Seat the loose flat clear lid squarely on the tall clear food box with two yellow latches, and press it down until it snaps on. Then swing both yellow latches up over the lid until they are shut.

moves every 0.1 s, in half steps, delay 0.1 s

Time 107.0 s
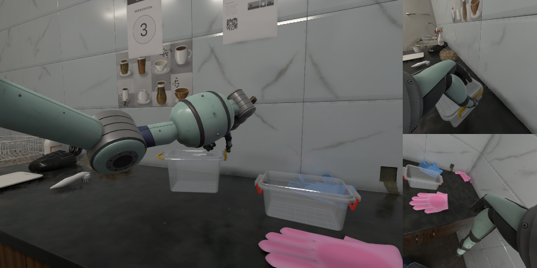C505 R533492266500600500593500538096t515488623i521606624m504606625r487607622e539433181 L517528418522583552582514444047t513483626i521421625m504420625r489416622e457511335

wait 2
Lt491485497
Lt492485497
Lt493485497
hold
Lt494486498
L494536501t495486498
L490536500
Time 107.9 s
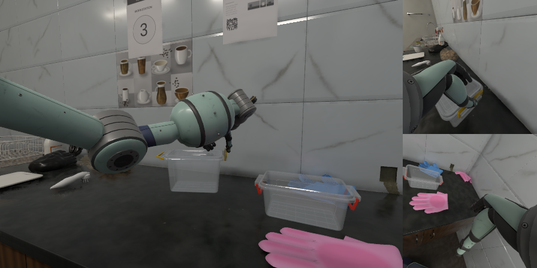C505 R533492266500600500593500538096t515488623i521606624m504606625r487607622e539433181 L517528418522583552582514444047t512483626i521421625m504420625r489415622e457511335

L487538499
L487538499495500495500
Lt493485497
Lt492485497
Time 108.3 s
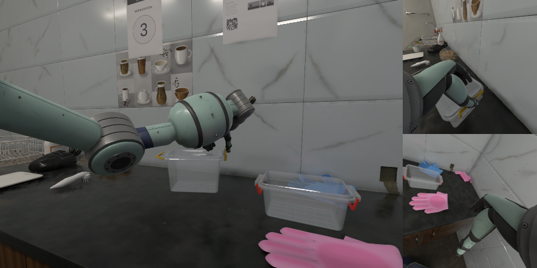C505 R533492266500600500593500538096t515488623i521606624m504606625r487607622e539433181 L517528417523582552582514444048t514483626i521421625m504420625r491417621e455512335

Lt491484497
Lt490484497
L490536500t489484497
L488536501491500490500t488484496
L488534501490500486500
L488534501490500486500t488483496
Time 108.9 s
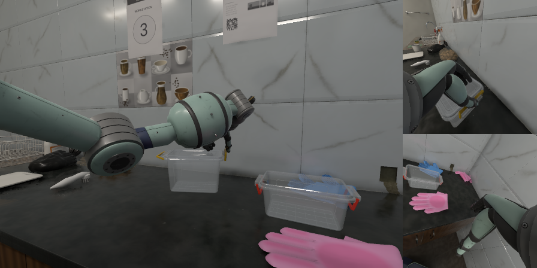C505 R533492266500600500593500538096t515488623i521606624m504606625r487607622e539433181 L516528417524582552582512444048t513484626i521421625m504420625r491417621e455512336

L490534500490500486500t490484496
Lt491484497
Lt493485497
Lt495486497
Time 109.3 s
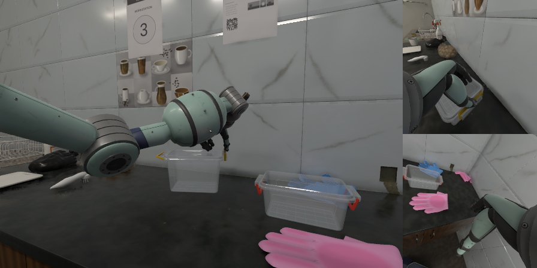C505 R533492266500600500593500538096t515488623i521606624m504606625r487607622e539433181 L516527418530581550582505443047t511482626i521421625m504420625r491419621e453513336

Lt496489498
L498536499t498494499r498509500
L498524499t499499500r499501500
L498510499494500500500t499500500r500499500
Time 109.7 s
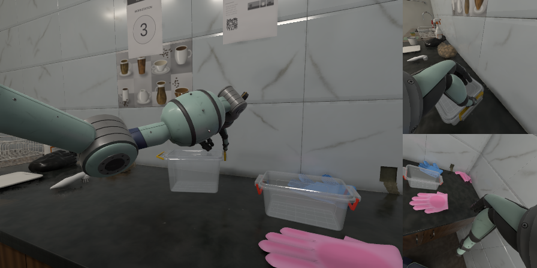C505 R533492266500600500593500538096t515488623i521606624m504606625r487607622e539433181 L515527418530581550582504443043t512478625i521421625m504420625r491420621e452513336

L498490500496504501500t499501500i500499500m500499500r499499500
L496470499500514506500t499502500i500498500m500498500r499499500
L489448499501526514500t500503500i500498500m500498500r500498500
L479444499501538522500t501507499i500495500m500495500r499494500
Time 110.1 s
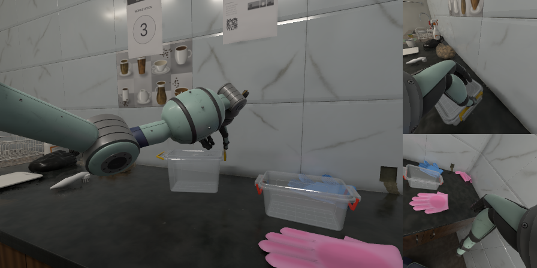C505 R533493268500600500593501538096t515488623i521606624m504606625r487607622e539433181 L516525418530583547579506439044t512479625i521420625m504419625r491419621e451512337

L467460502503548528500t502511499i500492500m500492500r498491500e454482522
L457482502503554530500t502512499i500490500m500490500r498490500
L451496504503556530500t502511500i500489500m500490500r498490500
L453498503501556531500t501511500i500489500m500490500r499490500
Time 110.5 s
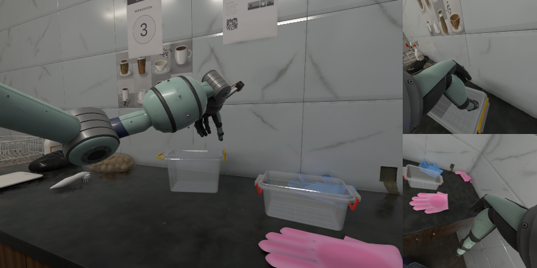C505 R533492267500600500593500538096t515488623i521606624m504606625r487607622e539433181 L510517418527588538552520417064t514489625i521411626m504411625r489409622e438509342

L453498501502556533500t501511500m500489500r499489500
L451498502502558533500t501511500i500491499m500489500r500490500
L447500501502558533500t500510499m500493500r500494500e433454511
L443502502502556533500t500508498e436444508
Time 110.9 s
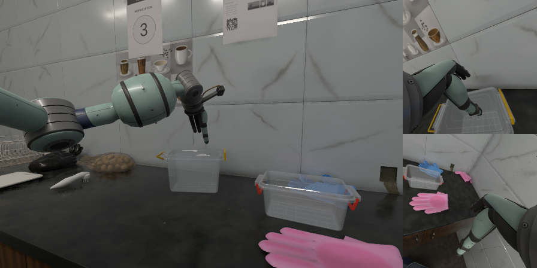C505 R533492267500600500593501538096t515488623i521606624m504606625r487607622e539433181 L501517418520594530507529404092t515504625i521398625m504397626r488395622e417503345

L441502502502556533500e441434504
L442502500502556533500e453414503
L446500497504556532500e467410498
L445498495504558532500e481428497
